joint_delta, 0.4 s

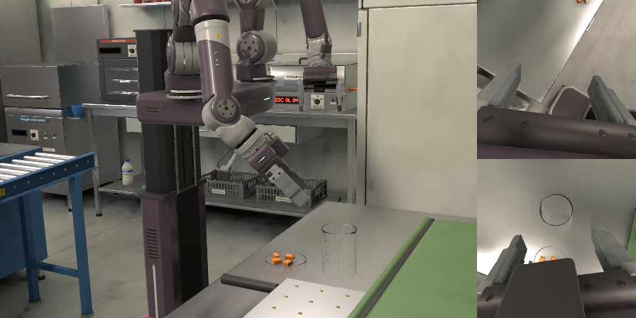R joints 48 43 28 88 -97 -41 31, 465 -424 172, 62 29 -73, 43 -90 0, 94. L joints 4 -4 41 132 95 41 18, 320 62 283, 26 -63 -73, -92 -39 1, 94. Torso joints 896. Camera 924 -1491 491, -48 85 -21, 88 48 -3

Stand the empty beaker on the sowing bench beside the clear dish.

done
